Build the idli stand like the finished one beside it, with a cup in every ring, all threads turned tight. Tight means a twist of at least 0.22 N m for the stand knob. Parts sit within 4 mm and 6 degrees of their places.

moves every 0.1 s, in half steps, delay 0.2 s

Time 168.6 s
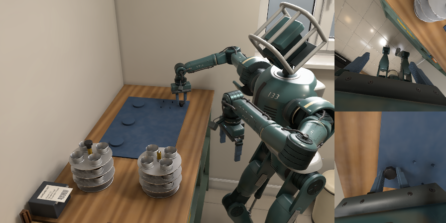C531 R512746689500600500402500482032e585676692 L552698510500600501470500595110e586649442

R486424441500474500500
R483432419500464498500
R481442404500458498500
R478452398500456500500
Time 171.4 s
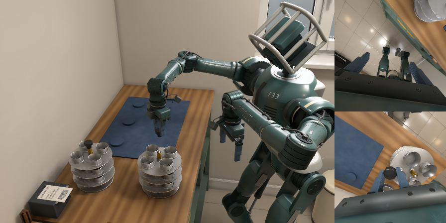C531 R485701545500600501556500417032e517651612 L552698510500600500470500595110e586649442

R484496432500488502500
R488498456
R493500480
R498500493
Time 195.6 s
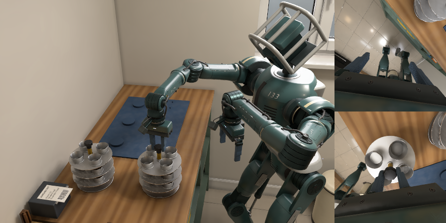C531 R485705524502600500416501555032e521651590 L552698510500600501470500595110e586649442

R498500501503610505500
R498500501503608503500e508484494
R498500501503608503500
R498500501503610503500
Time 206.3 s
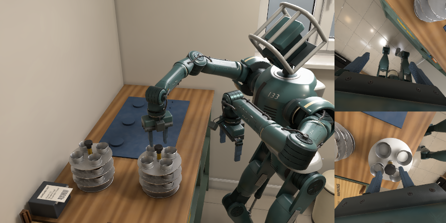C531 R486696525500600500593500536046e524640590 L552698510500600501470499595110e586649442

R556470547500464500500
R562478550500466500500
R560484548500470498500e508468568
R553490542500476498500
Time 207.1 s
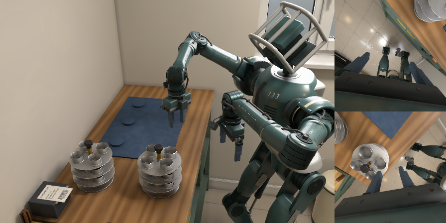C531 R505687542500600500575500567046e526629613 L552698510500600501470499595110e586649442

hold
hold
hold
hold
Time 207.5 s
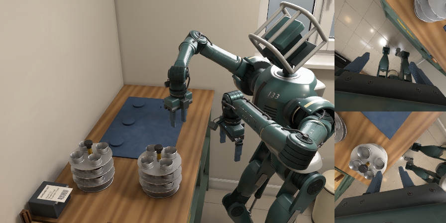C531 R506687542500600500575500567046e526628615 L552698510500600501470499595110e586649442

hold
hold
hold
hold
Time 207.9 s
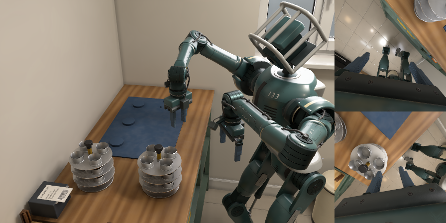C531 R506687542500600500575500567046e526628614 L552698510500600501470499595110e586649442

hold
hold
hold
hold
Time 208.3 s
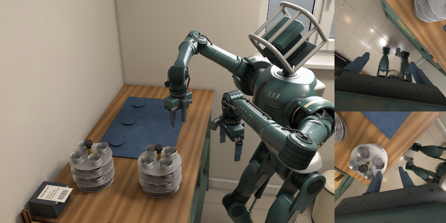C531 R506687542500600500575500567046e526628614 L552698510500600501470499595110e586649442

done
